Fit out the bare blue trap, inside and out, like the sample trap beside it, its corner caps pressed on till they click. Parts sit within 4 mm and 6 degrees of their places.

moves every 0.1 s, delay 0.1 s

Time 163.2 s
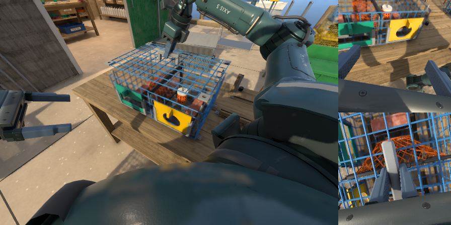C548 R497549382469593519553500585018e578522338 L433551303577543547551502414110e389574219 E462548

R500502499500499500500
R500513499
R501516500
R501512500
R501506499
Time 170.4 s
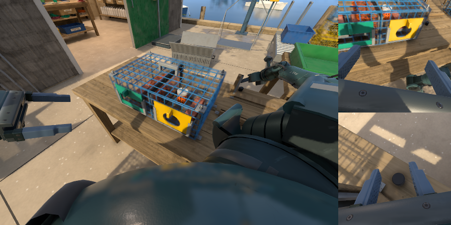C548 R622602416485571569598500522048e608544309 L433552304577543547551502414110e389574219 E462548

R500512500
R502508499501499500500e498515498
R501509499e496531494
R499514500499500500500e490537497
R498517501499501500500e487531502
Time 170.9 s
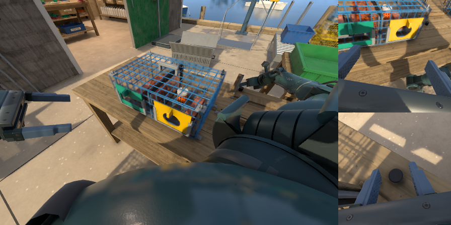C548 R622608416484570569597500523048e606551309 L433551304577543547551502414110e389574219 E462548

R499515500e490521503
R500511500500500500500e492513503
R500507500e496507503
Re498503501
hold
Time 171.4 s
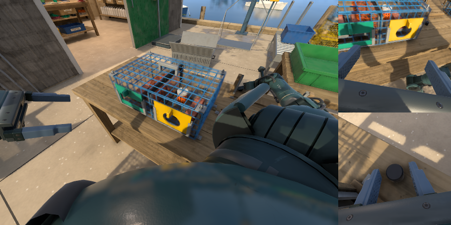C548 R621615416484571569598500522048e601562310 L433551303577543547551502414110e389574219 E462548

hold
R500500500500500500470
hold
hold
hold
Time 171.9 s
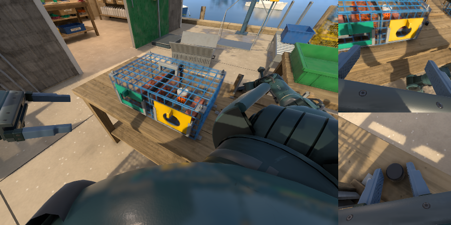C548 R621616416484571569598500522036e601563310 L433552304577543547551502414110e389574219 E462548

hold
hold
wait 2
R500488500
R501474500
R500458500
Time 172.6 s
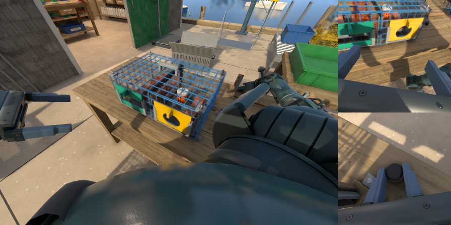C548 R621614416484571569598500522027e602562309 L433552303577543547551502414110e389574219 E462548

R500447500e513480492
R497442501e509483494
R494445501
R483451503
R471458506500499500500
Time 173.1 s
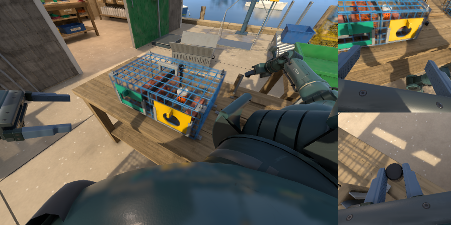C548 R620586416484571569598500522027e608551306 L433551304577543547551502414110e389574219 E462548

R458463509500498500500e499490506
R449468509500498500500e497493508
R444474510500498500500
R442479511500498501500
R440482511500498501500
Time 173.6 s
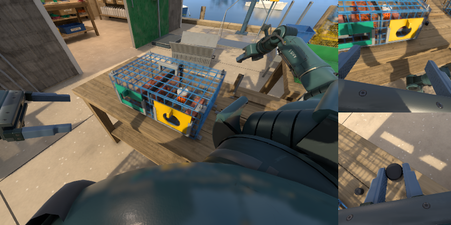C548 R597566420483571568597500525027e608545310 L433551304577543547551502414110e389574219 E462548

R440484511500497500500
R439487510500497500500
R439488510
R439489511500498500500
R439491511500497500500
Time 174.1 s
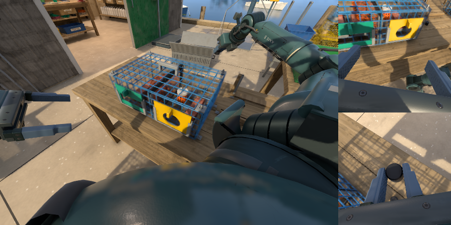C548 R563558426480571568596500528027e601533320 L433551304577543547551502414110e389574219 E462548

R438492511e473473523
R438492511500498500500e468473524
R439491511501498500500e464474523
R438494511500498500500
R438493511500497501500
